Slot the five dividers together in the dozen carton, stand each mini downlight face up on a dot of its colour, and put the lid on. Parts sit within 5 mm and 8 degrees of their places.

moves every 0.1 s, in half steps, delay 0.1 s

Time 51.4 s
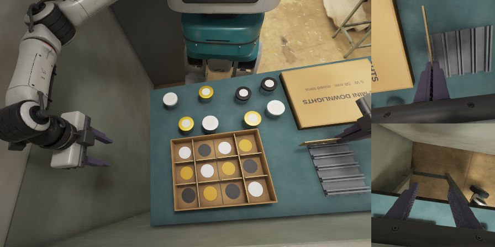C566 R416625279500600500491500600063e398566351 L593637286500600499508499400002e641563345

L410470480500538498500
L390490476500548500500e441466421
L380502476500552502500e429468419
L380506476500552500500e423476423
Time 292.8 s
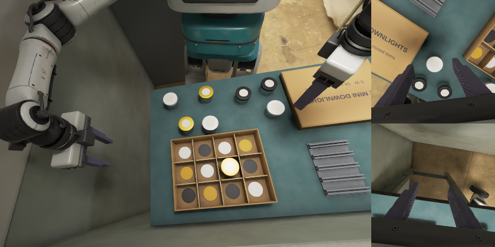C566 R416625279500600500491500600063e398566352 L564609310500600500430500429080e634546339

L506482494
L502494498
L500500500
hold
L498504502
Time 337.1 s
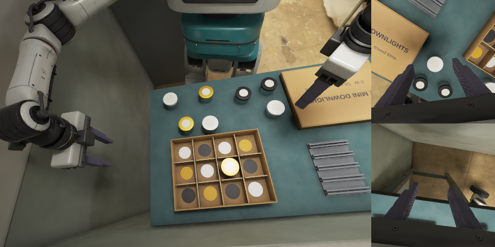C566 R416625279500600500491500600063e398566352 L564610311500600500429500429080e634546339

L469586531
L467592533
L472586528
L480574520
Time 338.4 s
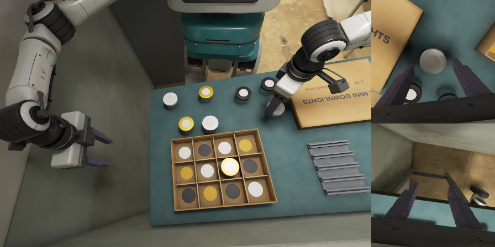C566 R416625279500600500491500600063e398566352 L555640320500600500429500429080e627551328

L522430480
L528414474
L530406471e519482534
L528412474e510480526
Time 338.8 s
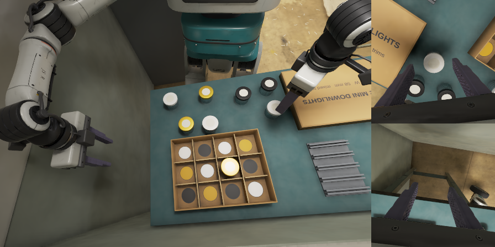C566 R416625279500600500491500600063e398566352 L560625315499600500430499429080e632549335

L524424476
L518446482
L512464488
L506482494
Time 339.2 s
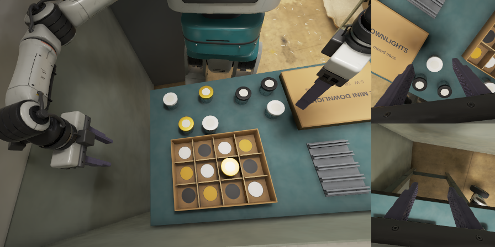C566 R416625279500600500491500600063e398566352 L565608310499600500430500429080e634546339

hold
hold
L494516506
L486534512
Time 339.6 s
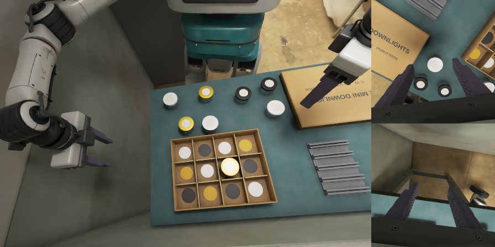C566 R416625279500600500491500600063e398566352 L566606309500600500430500429080e634546339

L478554520
L472570526
L469584531e484504474
L469592533e477504468
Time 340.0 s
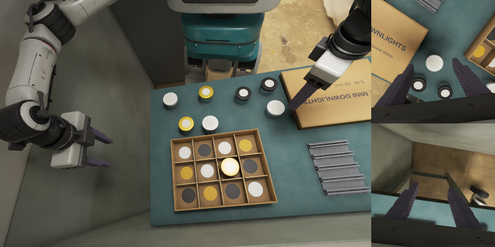C566 R416625279500600500491500600063e398566351 L561617313500600500430500429080e633547336

L474586526
L480574520
L488556510
L494538506
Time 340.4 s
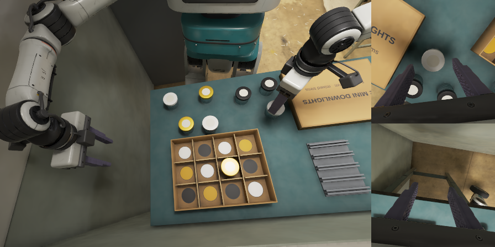C566 R416625279500600500491500600063e398566351 L556636319500600500430500429080e627549329

L498518502
L500506500
hold
hold
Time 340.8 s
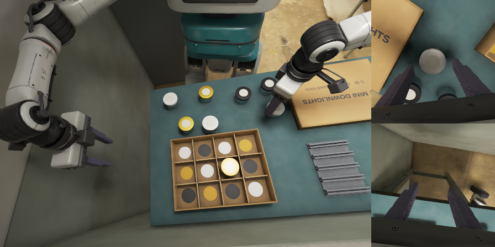C566 R416625279500600500491500600063e398566351 L555641320500600500430500429080e626551327

L504484496
L510466490
L518446484
L522430478e523482534
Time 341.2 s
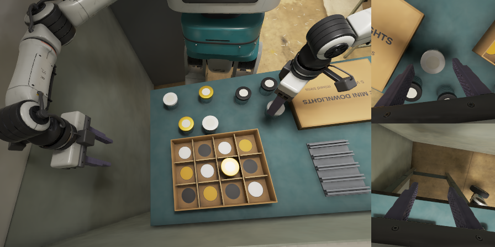C566 R416625279500600500491500600063e398566352 L556636318500600500430500429080e628551329

L526414474e523480536
L530406471e519486532
L528412474e512486524
L524426478e504484516
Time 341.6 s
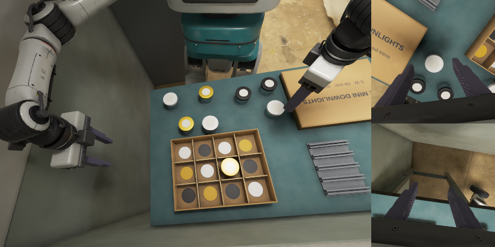C566 R416625279500600500491500600063e398566352 L562617313499600500430499429080e633548337

L518444482
L512462488
L506482494
hold
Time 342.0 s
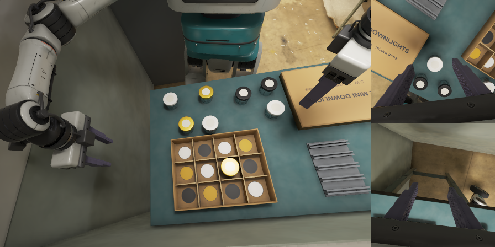C566 R416625279500600500491500600063e398566352 L565606309499600500430500429080e634545340

hold
L494516506
L488534512
L480554520
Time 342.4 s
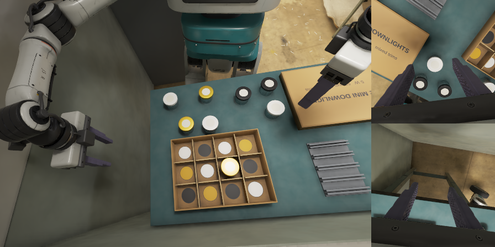C566 R416625279500600500491500600063e398566352 L565608310500600500430500429080e634545339

L472570526
L469584531
L469592533e477506468
L474586528
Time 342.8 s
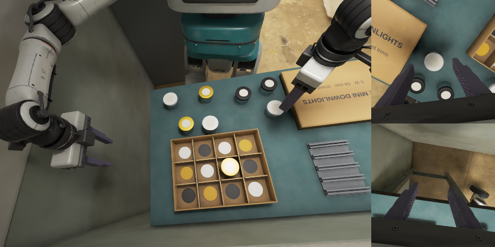C566 R416625279500600500491500600063e398566352 L559624316500600500430500429080e632548335

L480574520
L488556510
L494538504
L498520502
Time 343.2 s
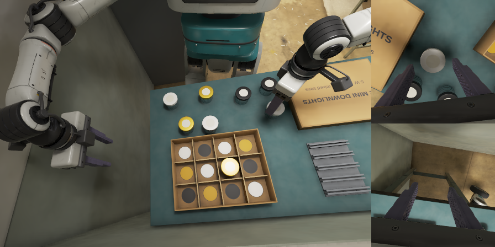C566 R416625279500600500491500600063e398566351 L555639320500600500430500429080e627550328

hold
hold
hold
hold
L504484494
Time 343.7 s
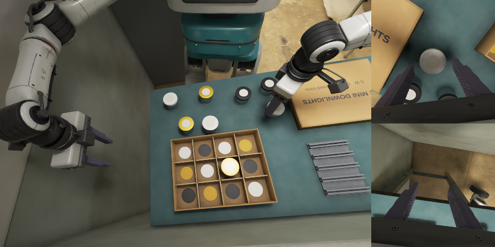C566 R416625279500600500491500600063e398566351 L555641320500600500430500429080e626551327

L510468490
L518448484
L522430478e523480534
L526414474
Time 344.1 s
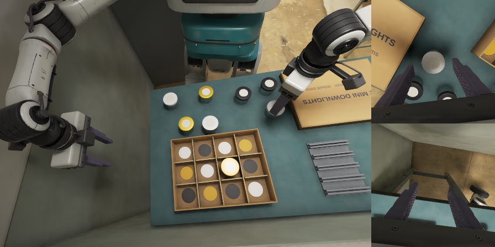C566 R416625279500600500491500600063e398566352 L558632317500600500430500429080e629550331

L530406471
L528412474
L524424478
L518444482500500498500
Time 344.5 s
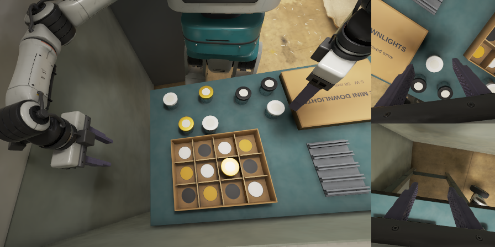C566 R416625279500600500491500600063e398566352 L563613311499600500430499429080e634547338

L512464488
L506482494
hold
hold
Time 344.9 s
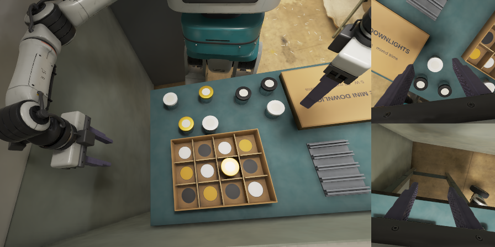C566 R416625279500600500491500600063e398566352 L566606309500600500430500429080e634546339

hold
L494516506
L486534512
L480554520e492500490
L472570526
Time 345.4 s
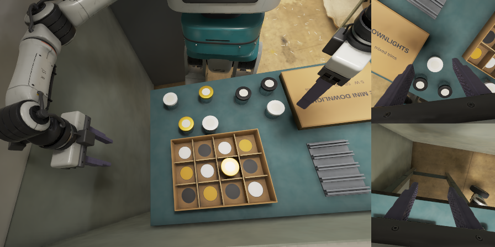C566 R416625279500600500491500600063e398566352 L564609311500600500430500429080e634546339

L469584531
L467592533
L472586526
L480572518e477510470
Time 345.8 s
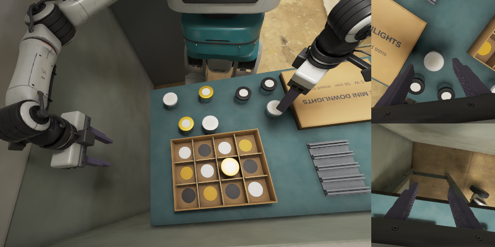C566 R416625279500600500491500600063e398566351 L558627317501600500430500429080e630548333

L490556510
L496540506
L498520502
hold
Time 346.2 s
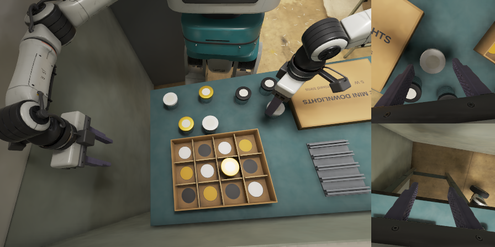C566 R416625279500600500491500600063e398566351 L555640320500600500430500429080e626550327

hold
hold
L506484496
L510468490
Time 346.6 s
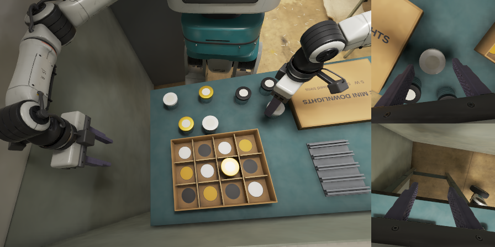C566 R416625279500600500491500600063e398566351 L555640320500600500430500429080e626551327

L516448484
L522430480
L526414474e523482536
L529406469e519480534
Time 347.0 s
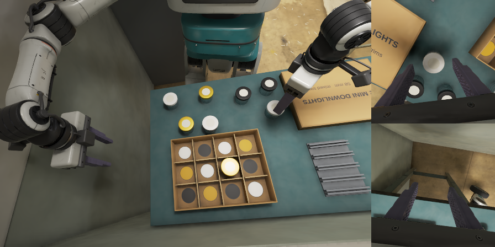C566 R416625279500600500491500600063e398566351 L559627316500600500430500429080e631549333

L528412474
L524424478
L518444482
L512464488
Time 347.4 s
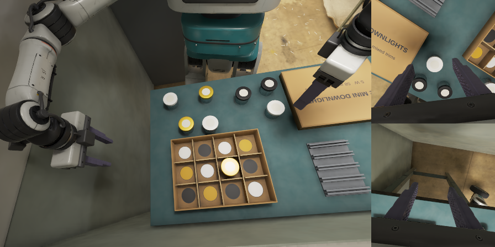C566 R416625279500600500491500600063e398566352 L564609310499600500430499429080e634546339

L506482494
hold
hold
hold
L494516506
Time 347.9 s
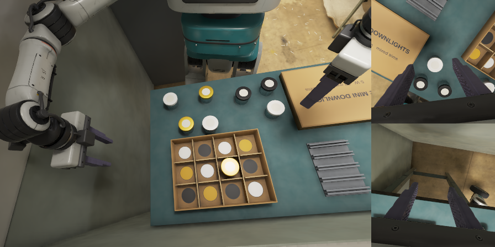C566 R416625279500600500491500600063e398566352 L566606309500600500430500429080e634545340

L488534512
L480554520
L472570528e488502482
L469586533e482502474
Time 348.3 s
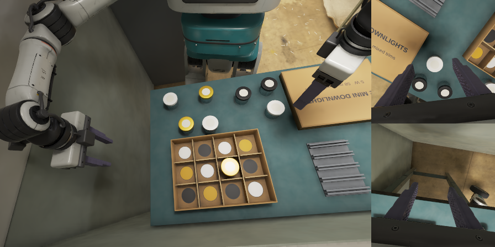C566 R416625279500600500491500600063e398566352 L563613312500600500430500429080e633546338

L469592533e477508466
L472586526
L480574518
L488556510
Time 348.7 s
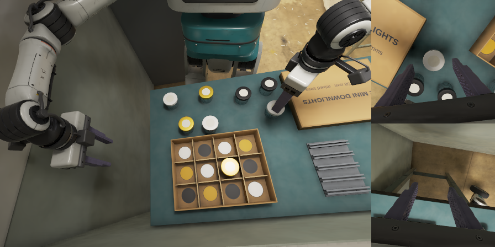C566 R416625279500600500491500600063e398566352 L556632318501600500430500429080e628548331

L494538506
L498520502
L500506500
hold
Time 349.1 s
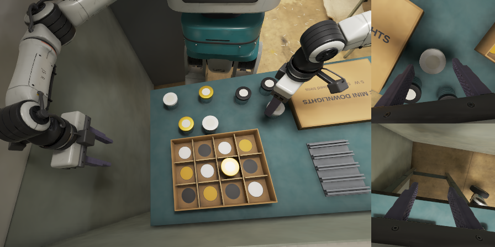C566 R416625279500600500491500600063e398566352 L555641320500600500430500429080e626551327

hold
hold
L504484496
L510466490
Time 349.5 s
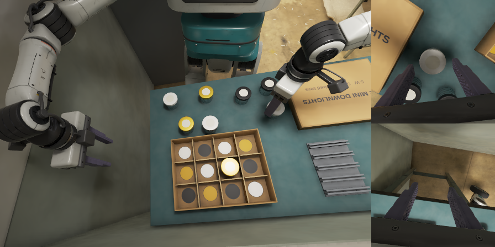C566 R416625279500600500491500600063e398566352 L555641320500600500430500429080e626551327

L516446484
L522430478
L528414474
L530406471
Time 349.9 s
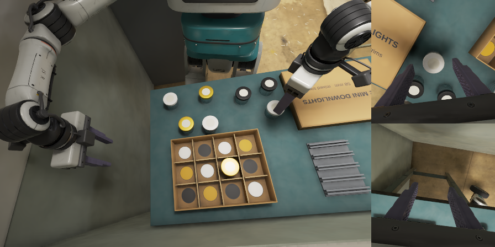C566 R416625279500600500491500600063e398566352 L559627316500600500430500429080e631549333

L528412474
L524426478
L518446482
L510464488
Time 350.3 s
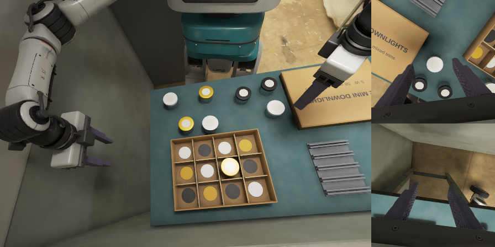C566 R416625279500600500491500600063e398566352 L565609310499600500430499429080e634547339

L504482494
L502494498
hold
hold
L494516506e498496500
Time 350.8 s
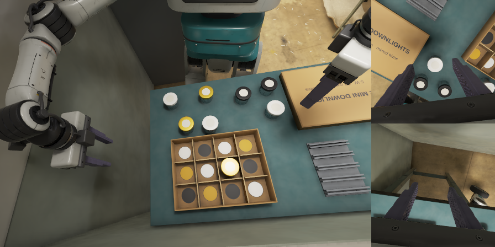C566 R416625279500600500491500600063e398566352 L566606309500600500430500429080e634546339

L486534512
L478552520
L472570526
L471586533
